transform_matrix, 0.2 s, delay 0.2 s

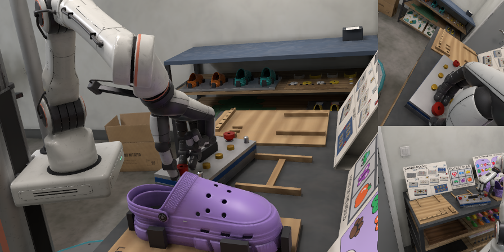R 424 -388 868, -1 1 -100, 50 87 0, 34, tips 21 39 176, 34 94 178, 9 94 177, -14 57 94, -30 56 84. Base. Camera 482 -1199 1224, -3 95 -31, 99 0 -11
matrix: -0.867 0.498 -0.008 0.424 0.498 0.867 0.007 -0.388 0.011 0.002 -1.000 0.868; gripper: 0.034; thumb: 0.021 0.039 0.176; index: 0.034 0.094 0.178; middle: 0.009 0.094 0.177; ring: -0.014 0.057 0.094; little: -0.030 0.056 0.084
base: 0.000 0.000 0.000

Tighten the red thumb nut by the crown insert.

gripper: 0.023; thumb: 0.021 0.044 0.176; index: 0.034 0.087 0.178; middle: 0.009 0.087 0.178; ring: -0.014 0.057 0.093
